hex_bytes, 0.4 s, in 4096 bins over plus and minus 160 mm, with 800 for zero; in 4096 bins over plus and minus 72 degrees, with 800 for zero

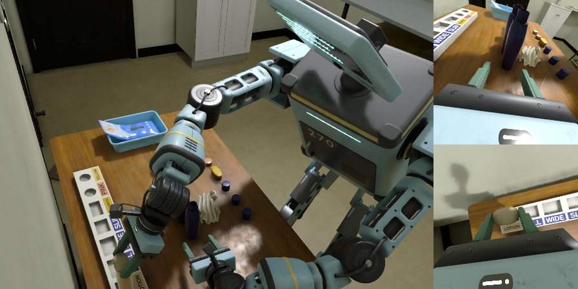R -162 758 493, -50 83 -25, -45 0 89, 52. L 13 854 623, -38 31 87, 91 0 41, 64. Base. Camera 1598, 5 62 78, 100 -7 0

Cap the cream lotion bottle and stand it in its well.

7A87FC8987FC8077FF9CF8008008008008008006A3800800800
